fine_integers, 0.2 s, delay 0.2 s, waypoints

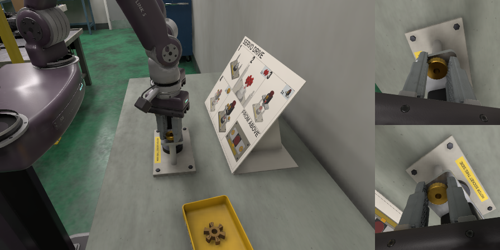R 384 -59 118, -1 -1 -100, -89 45 0, 28. L 393 96 118, -1 1 -100, 89 -46 -1, 28. Base. Camera 379 -579 489, 8 83 -55, 99 -12 -4
38429,-5911,11788,16412,-26687,13,2829,39330,9572,11816,-26737,-16352,21,2837,0,0,0

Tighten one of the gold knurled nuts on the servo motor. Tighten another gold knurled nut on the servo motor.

38257,-5744,11815,11136,-29267,-3,33,39413,9498,11834,-29299,-11087,38,0,105,11,0
